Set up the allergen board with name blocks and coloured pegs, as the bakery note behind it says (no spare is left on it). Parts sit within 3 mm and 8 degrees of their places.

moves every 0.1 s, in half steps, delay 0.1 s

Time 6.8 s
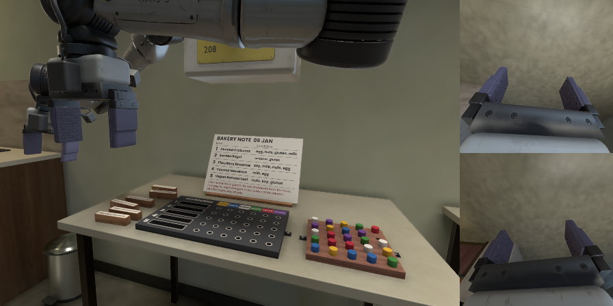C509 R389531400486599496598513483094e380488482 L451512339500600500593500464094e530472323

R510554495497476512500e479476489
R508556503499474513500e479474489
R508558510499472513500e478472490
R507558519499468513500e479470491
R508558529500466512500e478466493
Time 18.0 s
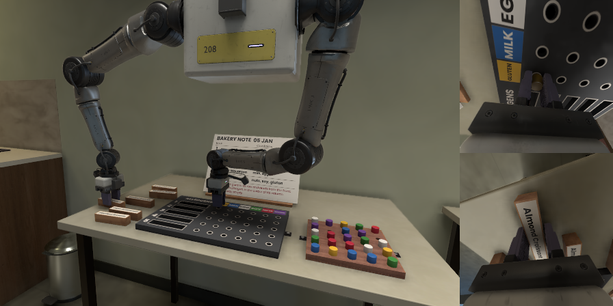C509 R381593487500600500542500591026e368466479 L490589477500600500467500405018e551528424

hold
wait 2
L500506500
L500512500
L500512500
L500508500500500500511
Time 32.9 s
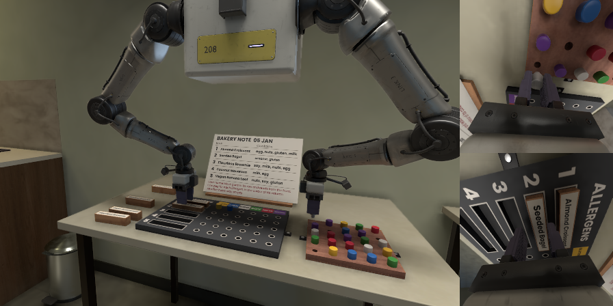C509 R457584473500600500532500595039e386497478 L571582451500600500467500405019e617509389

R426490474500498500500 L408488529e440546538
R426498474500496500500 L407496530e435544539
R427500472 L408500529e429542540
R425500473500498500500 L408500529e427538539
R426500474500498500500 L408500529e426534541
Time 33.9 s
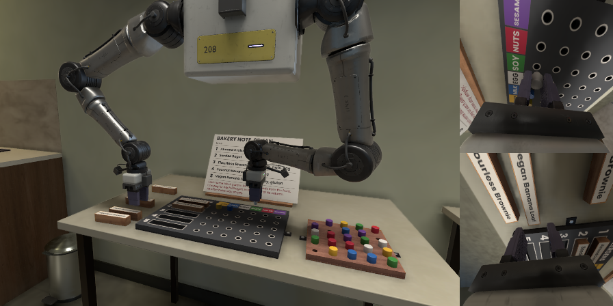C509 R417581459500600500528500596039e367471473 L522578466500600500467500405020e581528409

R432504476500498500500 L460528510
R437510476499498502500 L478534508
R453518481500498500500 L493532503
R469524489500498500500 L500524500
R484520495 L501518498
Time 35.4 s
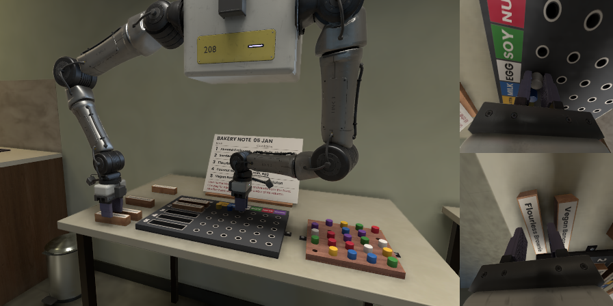C509 R399589452500600500526500597039e366470470 L512589469500600500467500405020e571529414

R500516500 L500508500
R500510500 L500508500
Le494502494
R500502500500500500490 L501508498499500502510
R500502500500500500490
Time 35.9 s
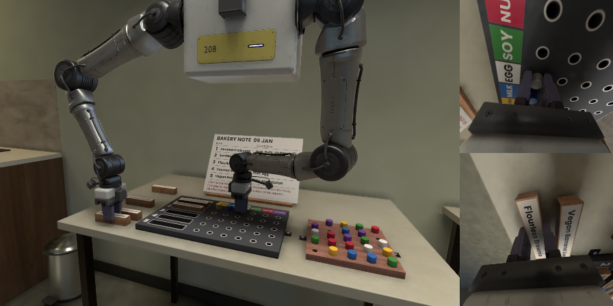C509 R399592452500600500525500597025e367473469 L512590469500600500467500405020e570529414

R500502500500500500490
hold
hold
L500502500500500500500
R500500500 L499496502
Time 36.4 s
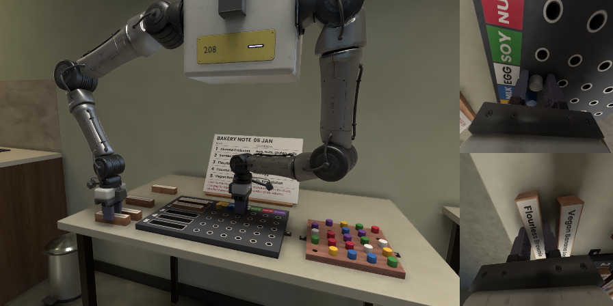C509 R399592452500600500525500597024e367473469 L512591469500600500467500405030e570530414

R500482500 L500482500
R500460500 L504466498500500500504
R504446500 L519462489
R515446503 L537464476
R541460507500502500500 L559472460
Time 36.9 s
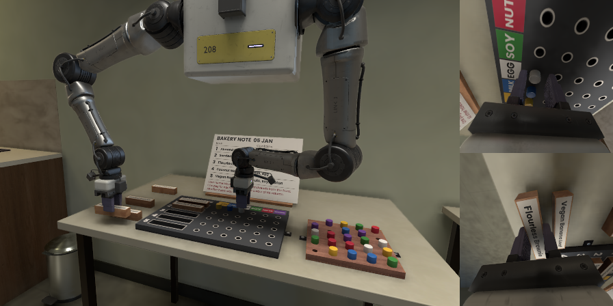C509 R399583453500600500525500597024e365467471 L515584468500600500467500406034e573529413

R566474512500504500500e503508499 L570482450e565488447
R586488515 L579492448e568482442
R588496514500502500500 L578498445e570476443
R592500519500504500500 L577500447e571472446
R592500519500504500500 L579500448e570466447
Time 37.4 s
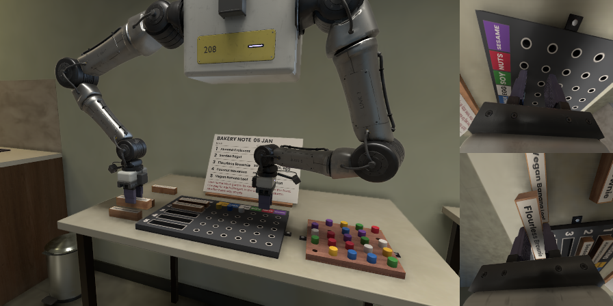C509 R419578456500600500528500596024e366470472 L534581454500600500467500405034e591525399

R593500517 L579500448e569460449
R592500516501502498500 L577502447e566456450
R592500516501504498500 L577502447e565452451
R589502517500504500500 L577500447e563448455
R578506515500504500500 L577500447e561444456
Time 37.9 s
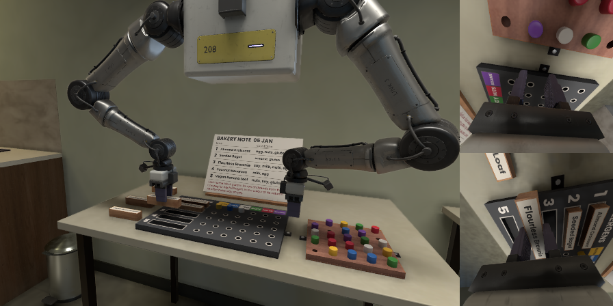C509 R442578460500600500531500595024e375487472 L553581441500600500467500406034e609514385

R562512511 L577502447e558440461
R538526508 L573504449e552440467
R520538506 L567508455e542446472
R506534502500502500500 L550518466
R500524500 L531524477
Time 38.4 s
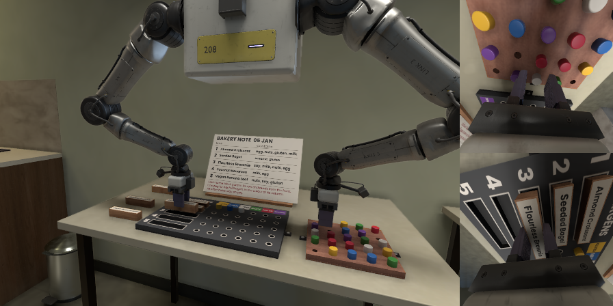C509 R457585463500600500532500595024e385499472 L575582426500600500467500405034e624498375

R497520501 L514520490
R500516500 L505512496
hold
R497502501
hold
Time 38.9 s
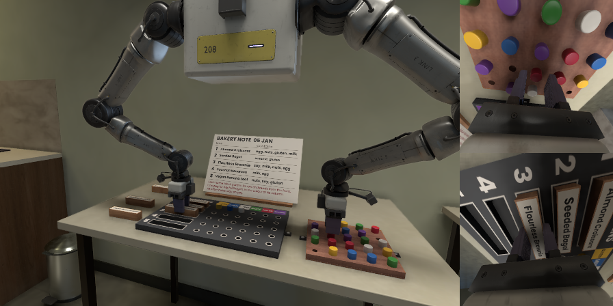C509 R457589463500600500533500594024e387501471 L578586424500600500467500405034e626496374

hold
R500506500 L499514502
R500512500 L500528500500500500479
R500510500 L498526499
R500506500 L498518499
hold
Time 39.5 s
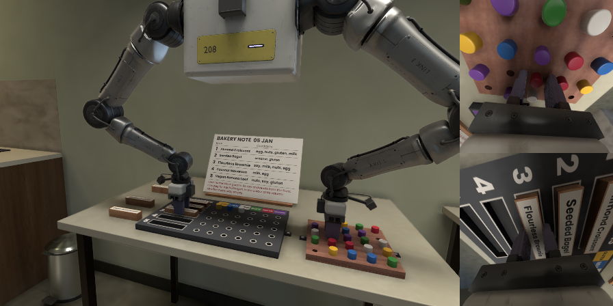C509 R457591463500600500533500594024e387502471 L578590424500600500467500406034e624498374

hold
R500502500500500500510 L502500501500500500477
hold
L500500500
hold
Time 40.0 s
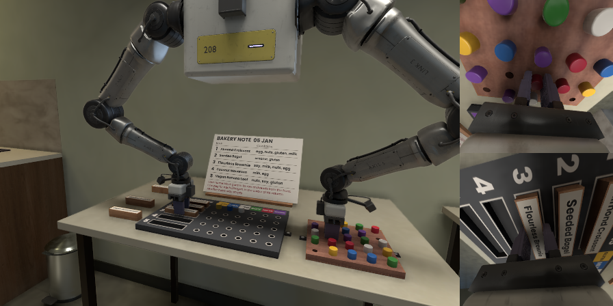C509 R457591463500600500533500594025e388502471 L578591424500600500467500406019e624498375

R500498500 L500496500
R500482500 L500480500
R500466504500500500505 L499462502
R489462524 L485454512
R477466547 L468452527
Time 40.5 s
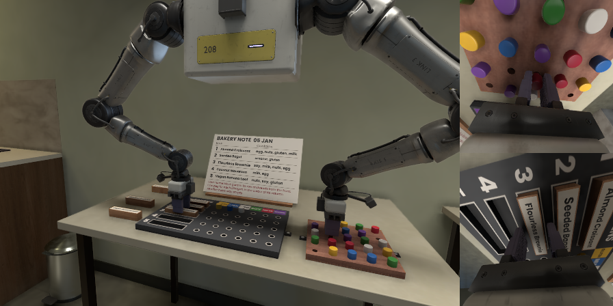C509 R457587463500600500533500594039e386500472 L578587424500600500467500405018e625496374

R462472573 L446462546e475534517
R455482588 L431474560e454558530
R451492595 L423488564e444568543
R453498596 L422496566e439566551
R454500594 L423500564e434562555
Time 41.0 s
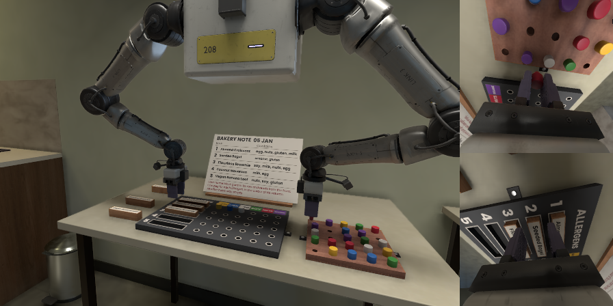C509 R447581483500600500533500594039e380488481 L563578437500600500467500406020e618507381

R454500594 L422500566e432556558
R453500596 L423500567e431550563
R453498596 L426500564e432544561
R454500594 L434508555e439534554
R455500592 L447516545e449524543
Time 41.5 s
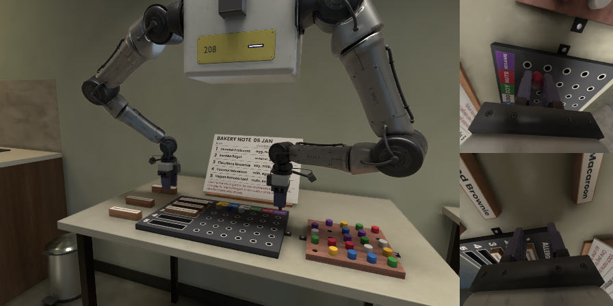C509 R434581509500600500533500594039e378479488 L542578455500600500467500405020e599522397

R457504589 L467526529
R460510581 L483536515
R471518560 L494532506
R481524540 L500524500
R490520520 L501518498
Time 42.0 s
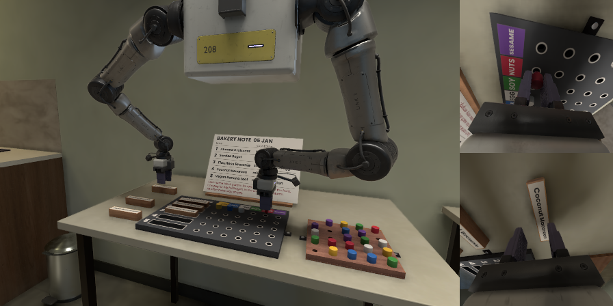C509 R423583531500600500533500594039e380478494 L534585462500600500467500405020e590525404

R497512505 L501516498
L500510500
hold
hold
R497518501500498500500 L500502500
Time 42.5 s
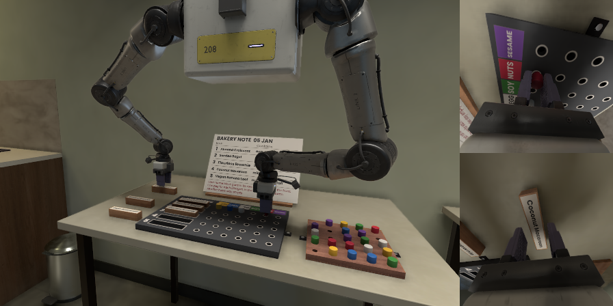C509 R422586534500600500533500594039e382480494 L534587462500600500467500405020e590526404

R496534502500496500461 L500496500
R501532503 L500492500
R502520501e510518495 L500492500
R500510500
hold
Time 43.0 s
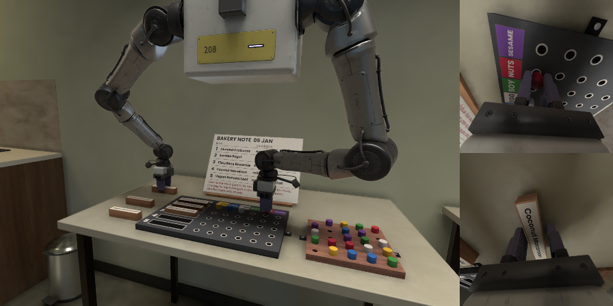C509 R422592534500600500531500595033e385485494 L534586462500600500467500406020e590525404

hold
hold
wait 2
L497502501
L494504501
L496506502
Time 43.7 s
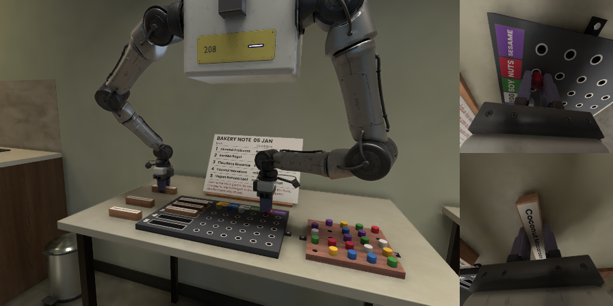C509 R422593534500600500531500595025e385485494 L534586462500600500467500406020e590525404

L499506502
L500508500
L500510500
L500508500
hold
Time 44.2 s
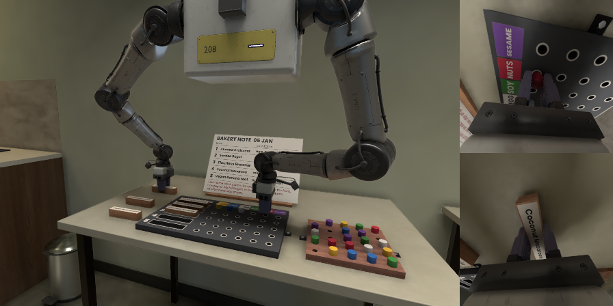C509 R422593534500600500531500595025e385485494 L533588462500600500467500406020e589526405

hold
L500506500
L501512498
L501512498
L500510500500500500510
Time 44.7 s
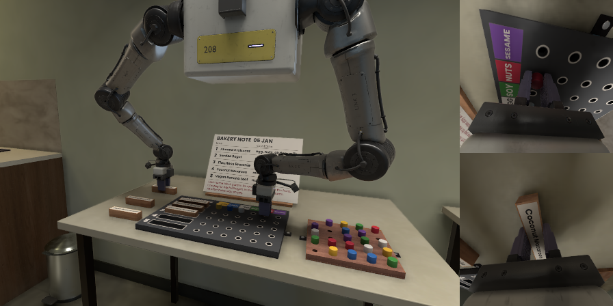C509 R422593534500600500531500595025e385485494 L533590462500600500467500406020e589526405

hold
hold
hold
L500504500
hold
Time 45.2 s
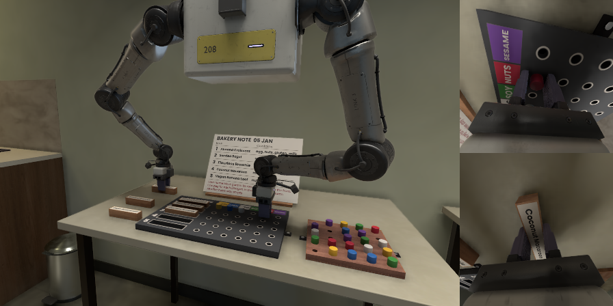C509 R422593534500600500531500595025e385485494 L533591462500600500467500406030e589526405

R500496500 L500496500
R499478502 L500482500e500500493
R500458500 L502468497500500500504
R502446494 L509462487
R506446483 L517464473
R516460456 L527472458
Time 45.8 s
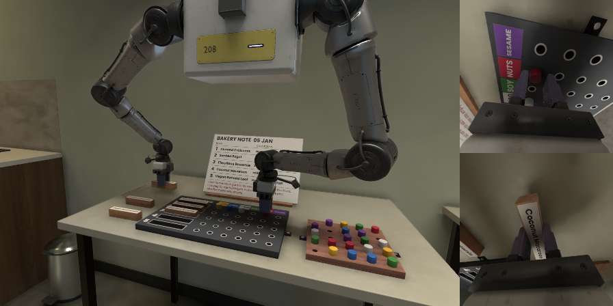C509 R422585534500600500532500595025e382480494 L534585461500600500467500405033e591525403

R526476431 L531482448
R535488413 L536490445
R536496407 L536498445
R537500402500502500500 L535500446e532476450
R537500402 L534500443
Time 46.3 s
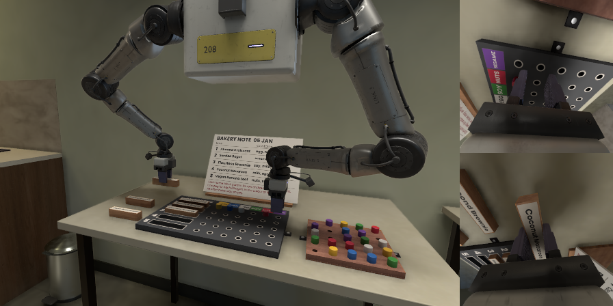C509 R429578515500600500531500595025e376475490 L543581447500600500467500406034e601520392

R537500402e497522472 L534500443
R538502403 L536500445
R537502402 L534500443
R536500404 L533502445
R536500404 L535500446
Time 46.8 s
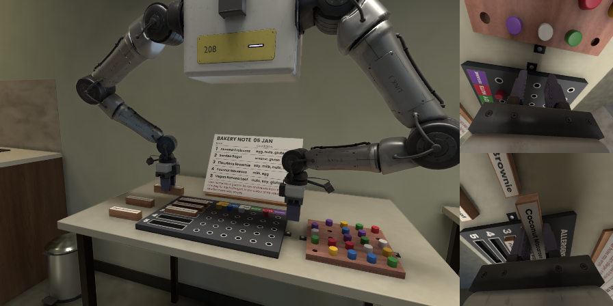C509 R438578491500600500532500595025e376481483 L551581434500600500467500405034e611511380

R536500404 L536500445
R537500402 L536500445
R536500404 L533500445e527460465
R531506418 L534500443e524458466
R525514435 L536502445
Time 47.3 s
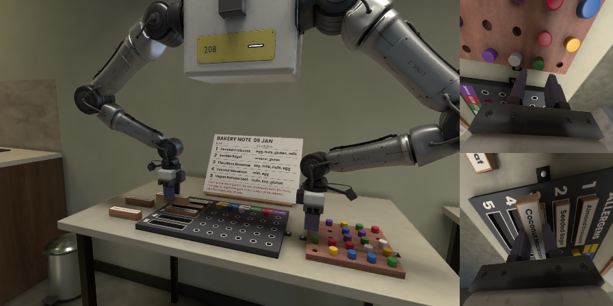C509 R449578462500600500532500595025e379491474 L561581417500600500467500405034e620501371

R516526460 L534504448
R507538478e514526478 L530508453
R501534491e510518485 L523518465
R501524498e507510493 L515526476
R500518504500502500500 L506520490
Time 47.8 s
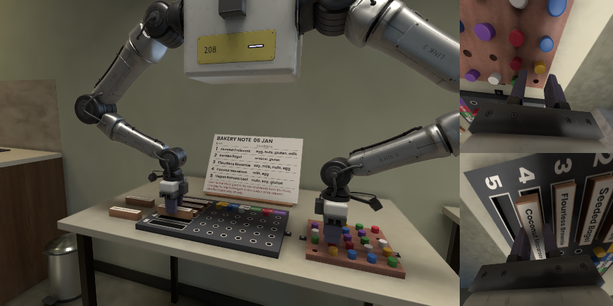C509 R453586451500600500532500595025e383499467 L570583403500600500467500406034e625491365

R499516502 L499510497
L500504500
hold
hold
hold
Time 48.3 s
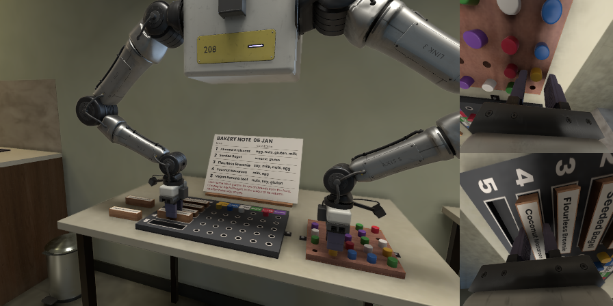C509 R453589452500600500533500594025e384500467 L571586402500600500467500406034e625491365

R500510500 L500514500
R500516500 L500526500500500500479
R500514500 L500526500
R500508500 L500518500
hold
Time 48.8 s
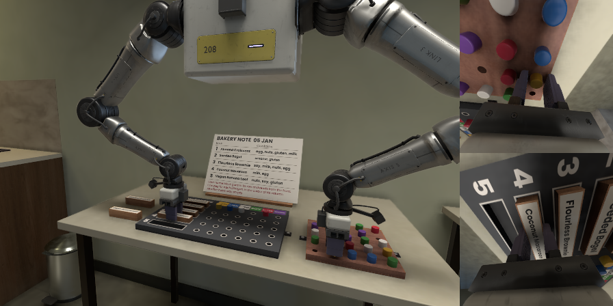C509 R453591452500600500533500594025e385501466 L571591402500600500467500406026e623493365

L500502500
R500502500500500500510 L500502500500500500490
L500502500500500500490
L500502500500500500490
hold
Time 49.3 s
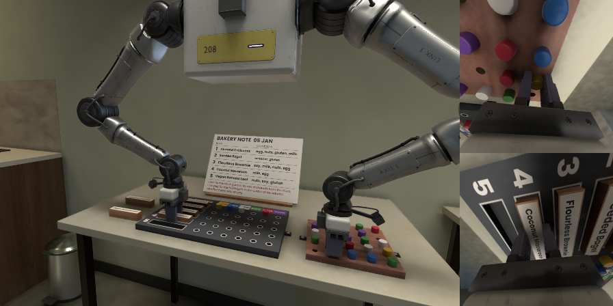C509 R453591452500600500533500594025e385501466 L571591402500600500467500406019e623494365

hold
hold
R498490499 L502492501
R498474499 L502472501
R494464501500500500505 L491456506
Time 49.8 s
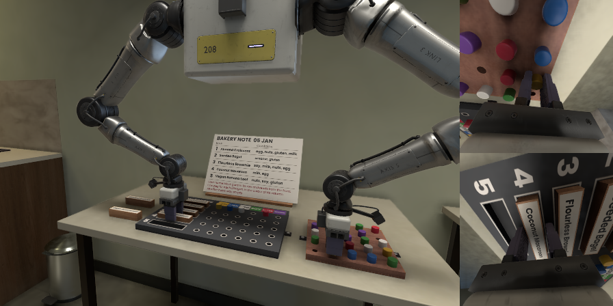C509 R452590452500600500533500594035e385501466 L571590402500600500467500406018e623494365

R486462503 L475450517
R474466507500498500500 L455456533e483520501
R466474509 L434468550
R460484510 L419482560
R457494511 L416492565
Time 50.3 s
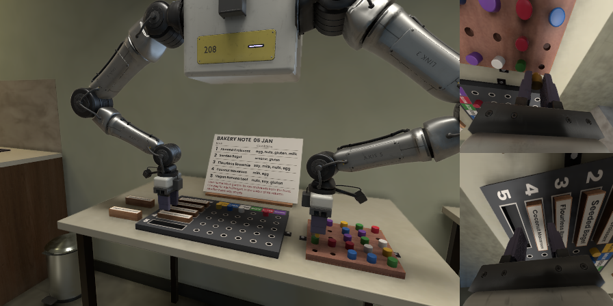C509 R447581453500600500532500595040e379494469 L559579411500600500467500406018e621497366

R460500510 L417498563
R461500508 L418500561e422570536
R460500510500498500500 L418500561e417564540
R457500508 L415500562e419558548
R459500509 L417500563e419552552
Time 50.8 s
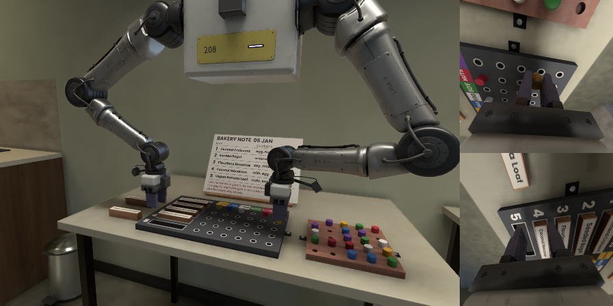C509 R435581456500600500531500595040e374485471 L536578428500600500467500406018e601516376

R460500510 L418500561e418546554
R460500510 L418500561e418538557
R461500508 L418500564e418530561
R460500510500498500500 L417500563e418524561
R460500510 L417500563e416518560
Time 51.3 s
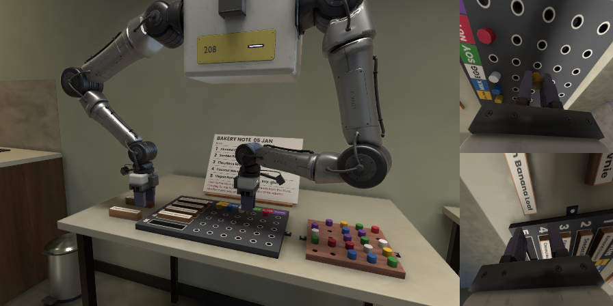C509 R424581458500600500531500595040e370477473 L514578445500600500467500405018e579528392

R459500509 L418500561
R459500509 L418498561
R461500508 L423502557
R461500508 L435510549
R461502508500498500500 L455522533
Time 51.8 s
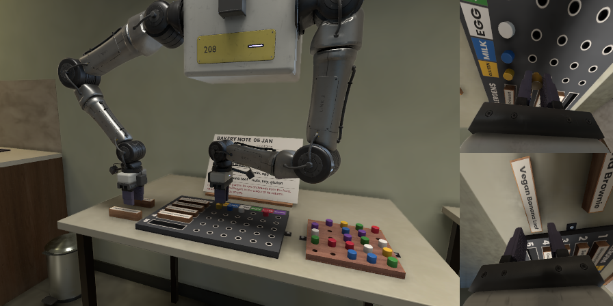C509 R413581461500600500530500595040e367469474 L491579462500600500467500406018e557530409

R461506508 L474534519
R470514507 L489534510
R481522504 L498528503
R489522502 L500520500
R496516500 L501518498
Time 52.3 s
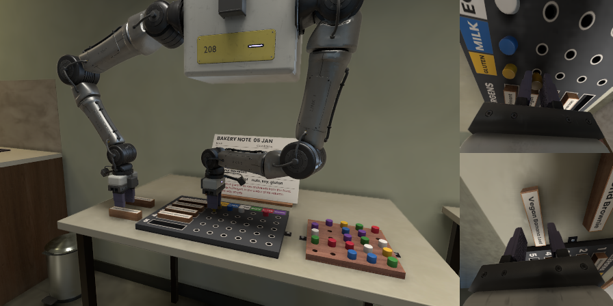C509 R405584463500600500530500596040e366467475 L486587466500600500467500406018e550529415

R500508500 L500512500
R502502501 L500506500
hold
hold
hold
R502518501 L500506500e493500496
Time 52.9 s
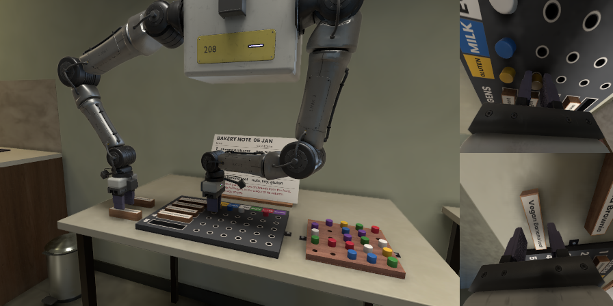C509 R405586463500600500530500596040e366468474 L486589465500600500467500406018e550529415

R502536501500502500473 L500512500
R503532499 L501512498
R502520501 L502510501
hold
hold
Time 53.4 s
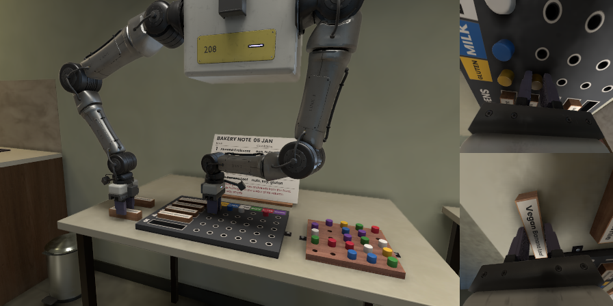C509 R405592463500600500530500595026e368474473 L486591465500600500467500406018e549529415

R499502502500500500490 L500506500500500500511
R499502502500500500490
R500502500500500500490
hold
hold
hold
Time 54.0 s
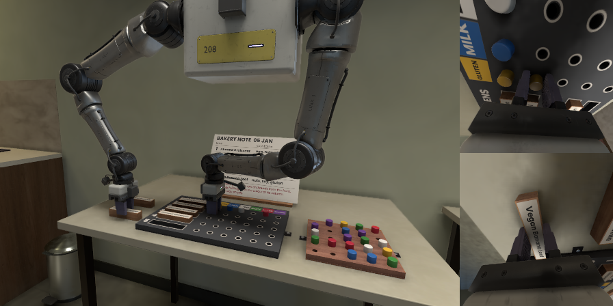C509 R405592463500600500530500595024e368474473 L486591465500600500467500406029e549529415

R500490500 L502490501
R500470500 L502474501
R502452501 L512464496500500500505
R507444497 L534462488
R522452488 L563468479
